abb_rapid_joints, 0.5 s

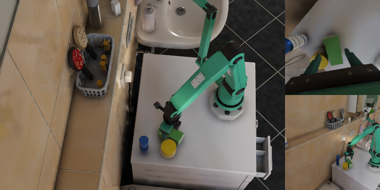R joints 9 9 129 42 63, 331 -50 99, 0 0 -100, -95 -32 0, 76. Camera 880 459 1969, -27 -35 -90, -78 63 -1
MoveAbsJ [8.5,9.2,128.5,42.0,63.1], vmax, fine, tool0;
g_MoveTo 76.0;

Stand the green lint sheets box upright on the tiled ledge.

MoveAbsJ [13.2,19.4,128.0,32.3,58.4], vmax, fine, tool0;
g_MoveTo 73.0;
